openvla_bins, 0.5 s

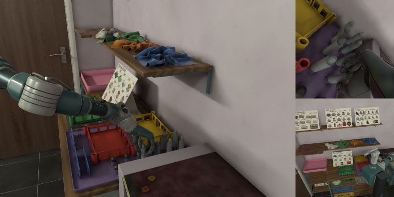R -15 229 999, 6 97 23, 93 -14 34, 19, tips 15 26 125, 21 62 126, 4 59 126, -13 54 122, -28 60 110. Base. Camera 679, 1 -92 -38

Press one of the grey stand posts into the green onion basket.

129 96 114 128 128 128 3 129 138 125 128 122 126 128 126 127 128 129 127 128 127 128 128 128 128
